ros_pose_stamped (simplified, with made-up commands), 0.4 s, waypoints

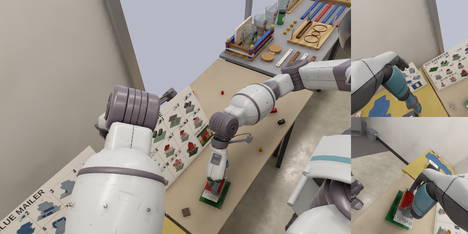R 389 101 92, -1 1 -100, -22 98 1, 37, tips 22 18 153, 21 96 155, 9 56 79. L 520 328 505, 0 0 -100, -100 0 0, 119, tips 22 14 152, 30 -130 154, 6 -130 154. Base. Camera 110 517 1052, 50 -46 -74, -76 -64 -12
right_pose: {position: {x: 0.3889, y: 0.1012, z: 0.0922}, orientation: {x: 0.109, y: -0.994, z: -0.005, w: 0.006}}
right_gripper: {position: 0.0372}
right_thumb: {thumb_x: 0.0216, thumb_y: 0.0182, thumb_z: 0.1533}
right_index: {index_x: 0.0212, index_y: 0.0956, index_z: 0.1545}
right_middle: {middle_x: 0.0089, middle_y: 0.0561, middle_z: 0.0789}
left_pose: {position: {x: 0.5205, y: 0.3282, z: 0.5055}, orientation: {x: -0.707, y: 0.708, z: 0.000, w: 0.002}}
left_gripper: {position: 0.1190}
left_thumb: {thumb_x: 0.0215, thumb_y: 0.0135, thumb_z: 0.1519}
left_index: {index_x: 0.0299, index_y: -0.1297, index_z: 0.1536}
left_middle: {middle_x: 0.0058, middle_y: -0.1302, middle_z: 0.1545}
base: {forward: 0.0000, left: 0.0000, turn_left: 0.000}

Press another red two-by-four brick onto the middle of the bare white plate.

right_pose: {position: {x: 0.3892, y: 0.1008, z: 0.0893}, orientation: {x: 0.109, y: -0.994, z: -0.005, w: 0.005}}
right_gripper: {position: 0.0219}
right_thumb: {thumb_x: 0.0223, thumb_y: 0.0384, thumb_z: 0.1504}
right_index: {index_x: 0.0235, index_y: 0.0766, index_z: 0.1515}
right_middle: {middle_x: 0.0089, middle_y: 0.0562, middle_z: 0.0789}
left_pose: {position: {x: 0.5202, y: 0.3284, z: 0.5060}, orientation: {x: -0.707, y: 0.707, z: 0.000, w: 0.000}}
base: {forward: 0.0006, left: 0.0002, turn_left: 0.001}
